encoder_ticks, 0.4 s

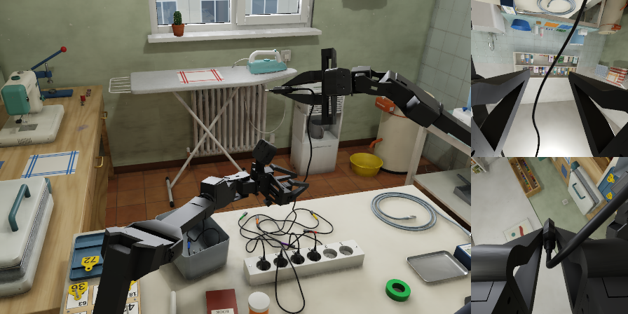R joints 53 11 51 -4 39 -64, 414 -11 515, 62 76 -18, -40 11 -91, 13. L joints 45 31 72 93 38 -99, 440 -80 261, 12 -98 -14, 99 13 -2, 50. Camera -299 346 789, 83 -28 -48, -32 -95 1
2655,2172,2627,1998,2491,1323,13,2556,2399,2863,3102,2477,927,50

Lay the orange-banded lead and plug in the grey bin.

2655,2172,2627,1998,2491,1323,3,2580,2474,2746,3048,2457,990,18
